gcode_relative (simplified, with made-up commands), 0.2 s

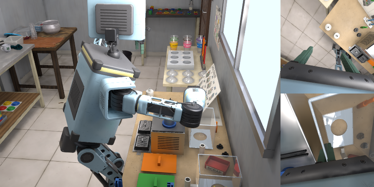R 480 -200 135, -2 0 -100, 88 -47 -2, 4. L 388 393 401, 0 0 -100, 0 -100 0, 92. Base. Camera -242 -1356 1109, 29 82 -50, 94 -35 -3

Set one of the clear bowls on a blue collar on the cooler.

T1 G91 G1 X-0.4 Y-0.2 Z40.9 A0.0 B0.0 C0.0 S0.0
